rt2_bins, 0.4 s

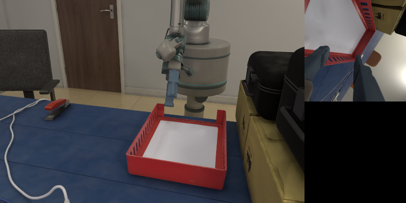R 404 462 151, 42 72 -56, 14 56 82, 67. Camera 791 1191 479, -36 -85 -40, -92 39 0

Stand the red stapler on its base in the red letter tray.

0 196 111 151 115 85 164 65
